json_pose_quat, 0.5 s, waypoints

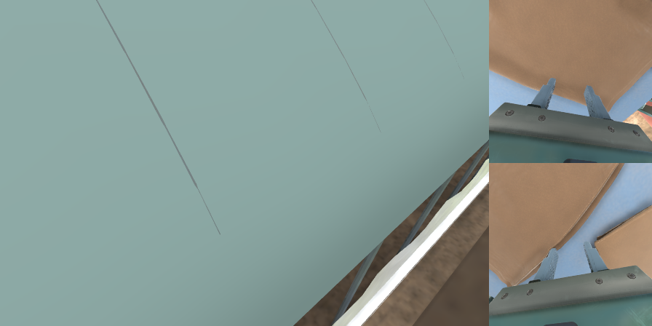R 463 -263 82, 9 3 -100, 71 -70 4, 50. L 471 -59 82, -3 -3 -100, -100 9 3, 56. Base. Camera 839 -1323 1065, -31 69 -66, 90 44 2
{"right": {"position": [0.463, -0.263, 0.082], "rotation": [0.002, 0.922, 0.385, 0.046], "gripper": 0.050}, "left": {"position": [0.471, -0.059, 0.082], "rotation": [0.021, 0.675, -0.738, -0.002], "gripper": 0.056}, "base": [0.000, 0.000, 0.000]}

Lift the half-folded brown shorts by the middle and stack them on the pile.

{"right": {"position": [0.421, -0.249, 0.069], "rotation": [-0.001, 0.843, 0.538, 0.004]}, "left": {"position": [0.528, -0.019, 0.070], "rotation": [0.000, 0.538, -0.843, 0.004]}, "base": [0.000, 0.000, -0.002]}
